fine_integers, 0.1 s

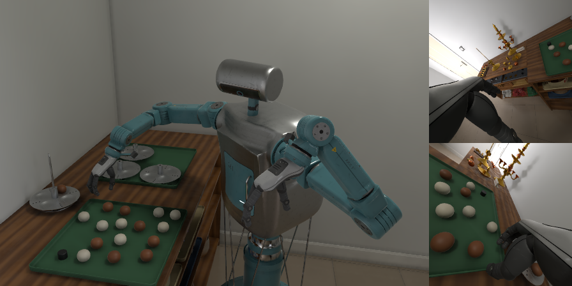R 569 -317 79, 0 0 -100, 97 26 0, 45, tips 15 17 124, 21 77 125, 4 77 125. L 358 440 345, 0 0 -100, -100 0 0, 96, tips 15 12 123, 21 -106 124, 4 -106 125. Base. Camera 856 1058 841, -46 -80 -38, -87 49 2
56949,-31680,7922,19068,24938,39,4473,1496,1699,12390,2067,7650,12548,411,7693,12504,35805,44010,34466,22204,-22220,9,9600,1513,1196,12310,2121,-10565,12425,412,-10618,12530,0,0,0

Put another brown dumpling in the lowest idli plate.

55724,-28889,7522,18075,25668,40,4505,1514,1645,12392,2064,7659,12546,415,7702,12500,35801,44007,34461,22202,-22225,17,9600,1513,1196,12310,2121,-10565,12425,411,-10618,12530,-7,7,-1
